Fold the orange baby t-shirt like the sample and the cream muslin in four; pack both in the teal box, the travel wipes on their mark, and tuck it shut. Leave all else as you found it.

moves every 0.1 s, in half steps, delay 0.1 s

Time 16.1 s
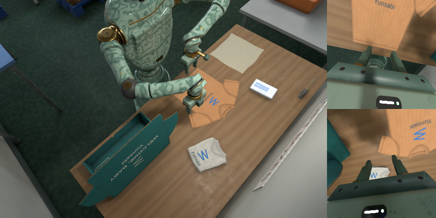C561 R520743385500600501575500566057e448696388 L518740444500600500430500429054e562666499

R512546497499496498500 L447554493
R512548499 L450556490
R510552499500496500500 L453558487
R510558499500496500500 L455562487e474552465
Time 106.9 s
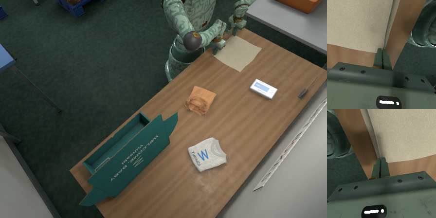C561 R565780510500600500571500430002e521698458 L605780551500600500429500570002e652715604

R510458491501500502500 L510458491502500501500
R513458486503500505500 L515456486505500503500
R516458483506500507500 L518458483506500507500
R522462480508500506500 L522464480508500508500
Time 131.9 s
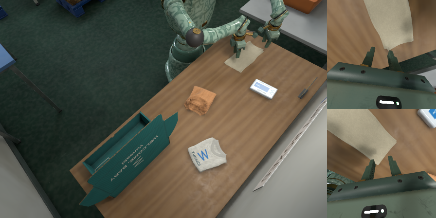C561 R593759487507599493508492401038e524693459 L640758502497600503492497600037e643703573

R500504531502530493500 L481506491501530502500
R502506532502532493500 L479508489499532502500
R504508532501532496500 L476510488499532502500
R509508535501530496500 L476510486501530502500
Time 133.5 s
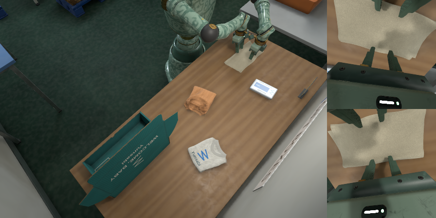C561 R605775510512598488430500428038e545700472 L624775493495600505570500572037e629715562

R500498500500500500500
R500498500
hold
hold
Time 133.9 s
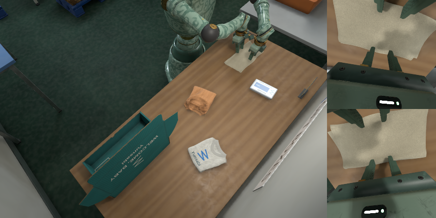C561 R606775510512598487430500429038e545700472 L623775493495600505570500571037e629715562

R498504501 L501506502
R498510501 L501512502
R499514498 L498516501
R499514498 L498516501
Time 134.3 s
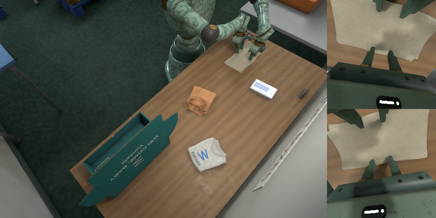C561 R606777510512598487430500429038e545701472 L624777493495600505570500571037e628716562

R498514501502500499500 L500514500
R498512501 L501514502
R499508498
L498502501
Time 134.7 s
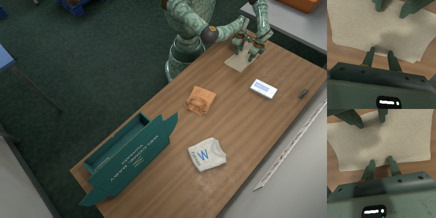C561 R606780510512599488430500429038e544703472 L623780493495600505570500571037e627717562

hold
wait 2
R501502502 L500502500
R500504500 L498504501
R500504500 L498506501
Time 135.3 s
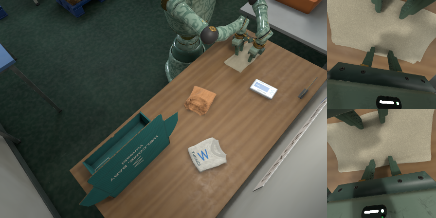C561 R606780510512599488430500429038e544704473 L623781493495600505570500571037e627718562

R500504500 L498504501
R500504500 L501504502
R500506500 L501506502
L501506502
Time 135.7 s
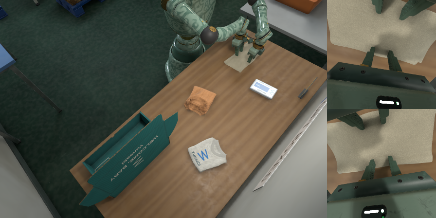C561 R606781509512599488430500429038e544705473 L623782493495600505570500571037e627718562

R500506500500500500493 L500508500500502500493
hold
L499506502
hold
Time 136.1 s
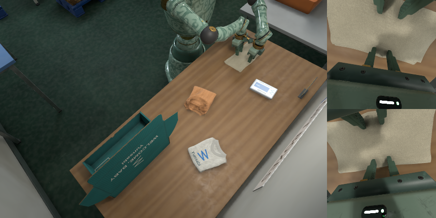C561 R606781510513598488430500429031e544705473 L623782493496600505571500571031e626718562

R498504501500500500496 L501506502501498502496
hold
hold
L498504501
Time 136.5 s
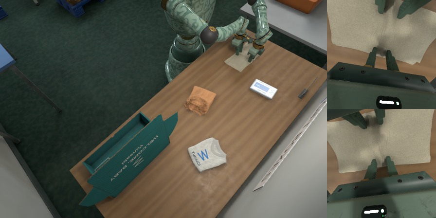C561 R606781510513598488430500429028e544705473 L623782493495600505570500571027e627718562

R500506500500500500494 L498504501500500500495
hold
L501506502
R500504500
R500504500500500500495 L501506502501500502495
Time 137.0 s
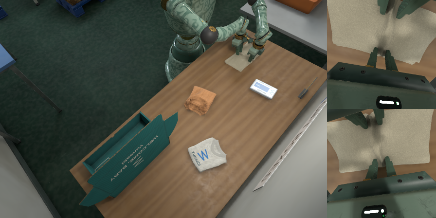C561 R606781510513598488430500429022e544705473 L623782493496600504570500571022e626718562

hold
hold
R499506498
R499506498500500500495 L498504501500500500495
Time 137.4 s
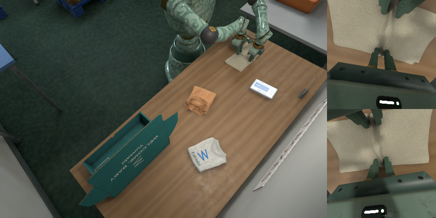C561 R606781510513598488430500429018e544705473 L623782493495600505570500571017e627718562

hold
R498504501 L500506500
hold
R500506500500500500496 L499506502501500502496
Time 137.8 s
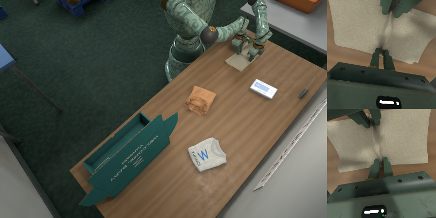C561 R606781510513598488430500429013e544705473 L623782493496600504570500571013e627718562

hold
hold
R500504500
R500504500500502500497 L500506500500500500497
hold
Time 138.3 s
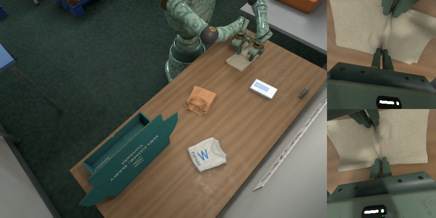C561 R606781510513598488430500429009e544705473 L623782493495600504570500571008e627718562

R500506500500500500505 L498504501500500500505
hold
R499506498500500500495 L501506502501500502495
hold
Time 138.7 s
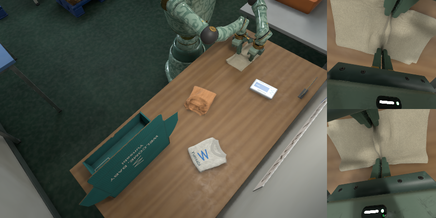C561 R606781510513598488430500429005e545705473 L623782493496600504570500571005e627718562

R498504499
L500506500502500499500
R500506500
hold
